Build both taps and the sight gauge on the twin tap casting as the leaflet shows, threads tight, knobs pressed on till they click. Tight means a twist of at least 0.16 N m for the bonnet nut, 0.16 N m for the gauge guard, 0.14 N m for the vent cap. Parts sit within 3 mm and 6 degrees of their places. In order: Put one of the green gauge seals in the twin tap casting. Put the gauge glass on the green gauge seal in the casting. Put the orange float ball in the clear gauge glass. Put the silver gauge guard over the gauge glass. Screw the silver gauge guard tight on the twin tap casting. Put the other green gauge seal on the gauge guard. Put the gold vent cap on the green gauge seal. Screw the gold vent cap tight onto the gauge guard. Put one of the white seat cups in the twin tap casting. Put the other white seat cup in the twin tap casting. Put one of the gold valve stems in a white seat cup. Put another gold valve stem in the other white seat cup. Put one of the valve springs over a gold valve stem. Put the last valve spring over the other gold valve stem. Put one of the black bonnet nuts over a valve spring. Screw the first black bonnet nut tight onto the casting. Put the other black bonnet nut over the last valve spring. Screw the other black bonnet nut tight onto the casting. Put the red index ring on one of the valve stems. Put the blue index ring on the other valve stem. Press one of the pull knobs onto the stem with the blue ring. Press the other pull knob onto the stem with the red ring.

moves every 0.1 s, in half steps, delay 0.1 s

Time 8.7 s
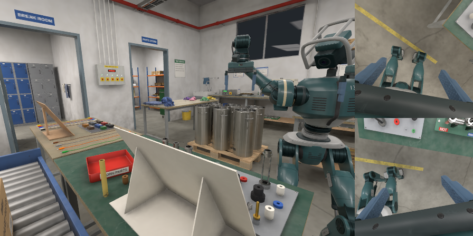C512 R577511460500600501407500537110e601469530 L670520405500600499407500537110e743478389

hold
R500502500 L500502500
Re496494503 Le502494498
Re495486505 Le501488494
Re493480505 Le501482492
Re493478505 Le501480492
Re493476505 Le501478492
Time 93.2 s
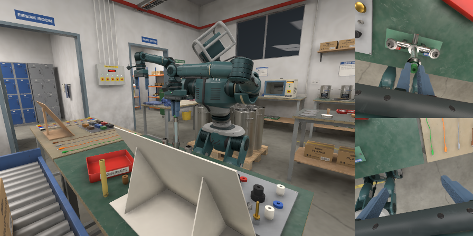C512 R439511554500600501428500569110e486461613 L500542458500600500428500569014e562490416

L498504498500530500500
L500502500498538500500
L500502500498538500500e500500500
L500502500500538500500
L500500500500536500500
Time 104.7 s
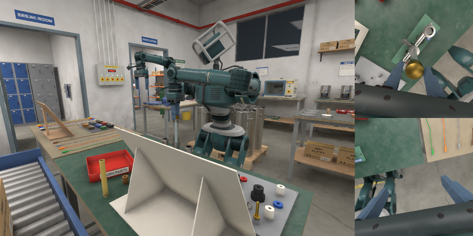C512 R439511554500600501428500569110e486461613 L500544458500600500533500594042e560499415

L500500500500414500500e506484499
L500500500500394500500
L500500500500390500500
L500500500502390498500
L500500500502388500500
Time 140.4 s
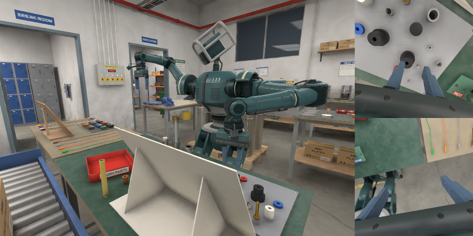C512 R439511554500600501428500569110e486461613 L553577394500600500412499548038e627512408

L543518392498494500500
L542518396498494500500
L539520402498494498500
L531520418498494498500
L524522435500494500500
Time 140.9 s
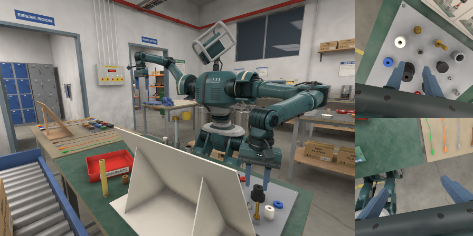C512 R439511554500600501428500569110e486461613 L565582367500600500410500543038e626514408

L515524457
L508524476498498500500
L502514489
hold
L500500500
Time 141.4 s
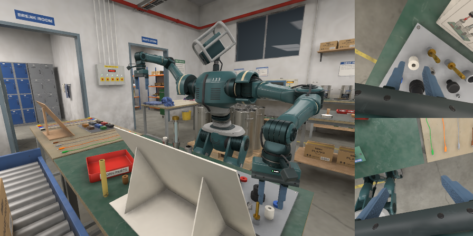C512 R439511554500600501428500569110e486461613 L569588357500600500409500541038e623516407

hold
hold
L500514500
L500526500
L500526500
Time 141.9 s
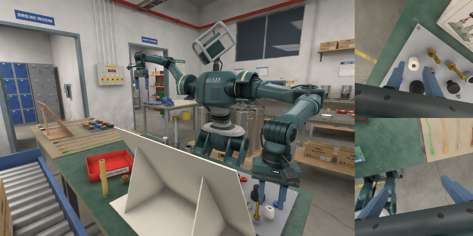C512 R439511554500600501428500569110e486461613 L569589357500600500409500541038e622517407

L500516500
L500508500
hold
hold
L500500500500500500478
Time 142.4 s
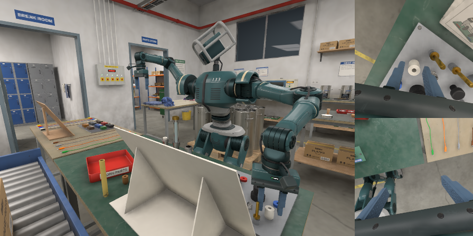C512 R439511554500600501428500569110e486461613 L569592357500600500409500541038e622518407

hold
hold
hold
hold
hold
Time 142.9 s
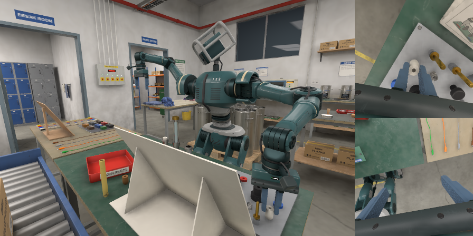C512 R439511554500600501428500569110e486461613 L569592357500600500409500541019e622518407

hold
hold
L497478505500502500497
L492458511500506500500
L481444532500508500500
L470446552500508500500
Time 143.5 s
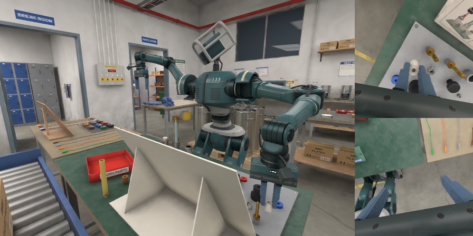C512 R439511554500600501428500569110e486461613 L568587358500600500410500543018e623516407

L457450570500508500500
L450460581502508500500e500482498
L447470588502508500500
L444474592502510500500
L444476592502510500500
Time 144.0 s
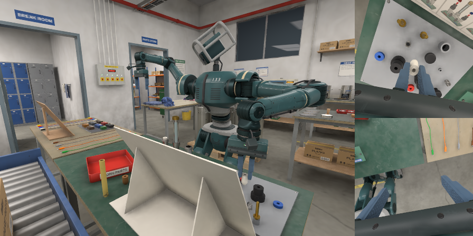C512 R439511554500600501428500569110e486461613 L556576378500600500413500549018e625512407

L444478590500508500500
L444478592500508500500
L444476592502510500500
L444476590502510500500
L444478590500508500500e442488489
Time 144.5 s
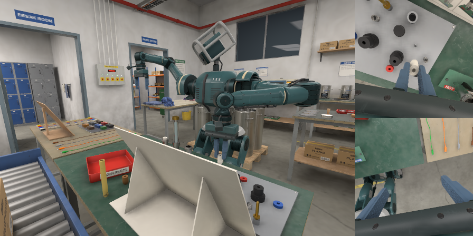C512 R439511554500600501428500569110e486461613 L541570402500600500418500557018e617511405

L446478590500508500500
L444476592502508500500
L444478592502510500500
L444480590500510500500
L447486588500510500500
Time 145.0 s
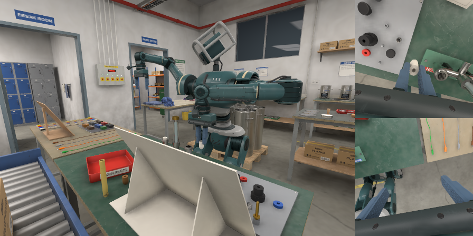C512 R439511554500600501428500569110e486461613 L525564428500600499423501564018e596509403

L452494581502508500500
L460508565502508502500
L470518550500508502500
L482526529500506500500
L490524514
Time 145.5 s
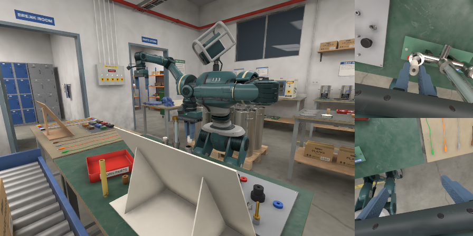C512 R439511554500600501428500569110e486461613 L516565443500600500427500569018e582510405

L496516503
hold
hold
L500500500
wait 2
L500506502
L500512502
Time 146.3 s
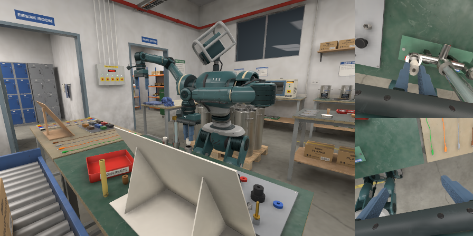C512 R439511554500600501428500569110e486461613 L515568444500600500428500569018e580511406

L500516500
L500516500
L500522500
L500528500
L502526500
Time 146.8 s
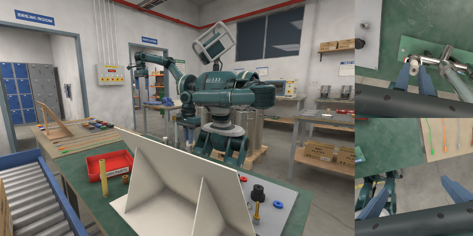C512 R439511554500600501428500569110e486461613 L515572444500600500427500569018e580514406

L500516500
hold
L500502500
hold
hold
L500500500500500500514
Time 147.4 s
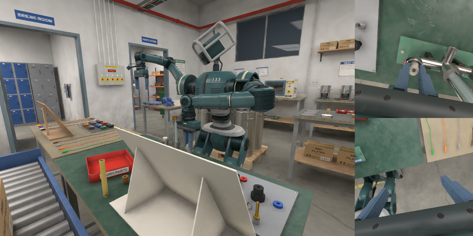C512 R439511554500600501428500569110e486461613 L515576444500600500428500569018e580515406

hold
hold
hold
hold
hold
L502478498e504482497
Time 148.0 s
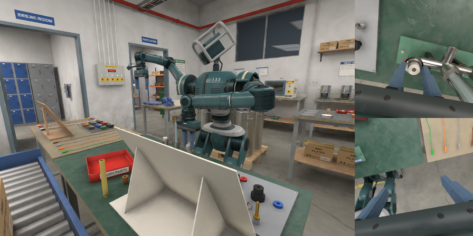C512 R439511554500600501428500569110e486461613 L515576444500600500428500569032e580515406

L503456491500498500490
L510450474
L517462455500496500500
L528480426500494500500
L537494405500494500500
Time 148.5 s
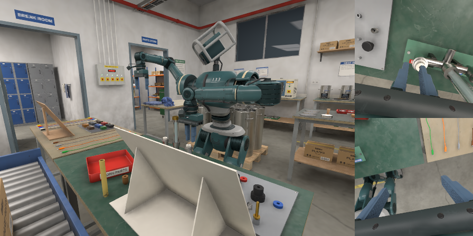C512 R439511554500600501428500569110e486461613 L518567437500600500426500567022e584510405

L541508394500494500500
L541516394500494500500
L542520396500494500500
L541520394500494500500
L541520392
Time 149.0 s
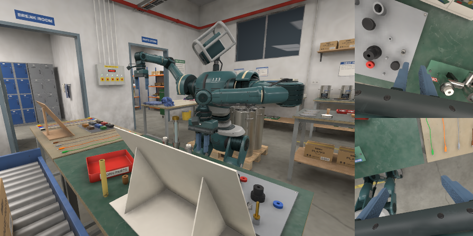C512 R439511554500600500428500569110e486461613 L530570407500600500422500563022e605512403

L541520394498496500500e533500503
L541520394498494500500e529500503
L541520394498494500500e521502503
L540520396500494500500e512502502
L539518402500494500500
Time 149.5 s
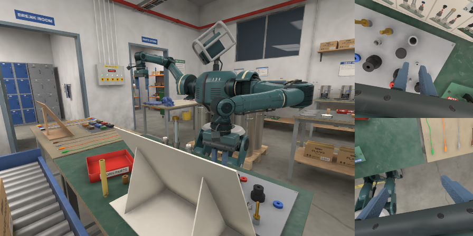C512 R439511554500600501428500569110e486461613 L539575382500600500420500560022e611512404

L531514418498494500500
L524514433498494500500
L517512453
L513510467
L506506485
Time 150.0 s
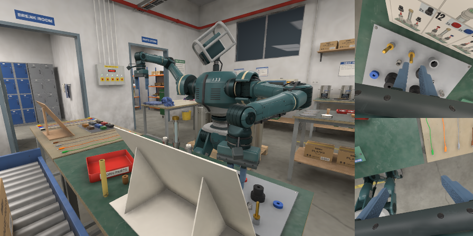C512 R439511554500600501428500569110e486461613 L547579364500600500417500556022e610514404

hold
hold
L500500500
hold
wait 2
L500522500500498500500
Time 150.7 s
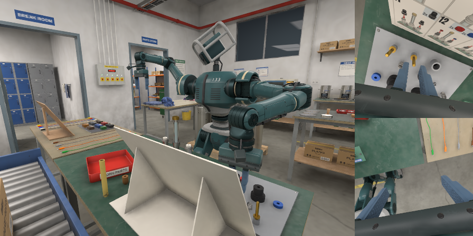C512 R439511554500600501428500569110e486461613 L547579363500600500417500556022e610514404

L500544500
L500556500
L500550500
L500538500
L500524500
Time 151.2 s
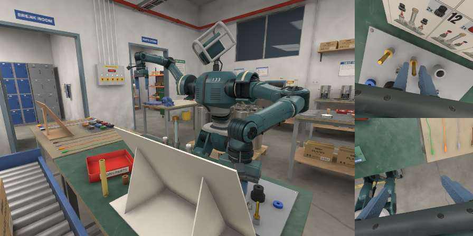C512 R439511554500600501428500569110e486461613 L547589363500600500417500555022e608518404

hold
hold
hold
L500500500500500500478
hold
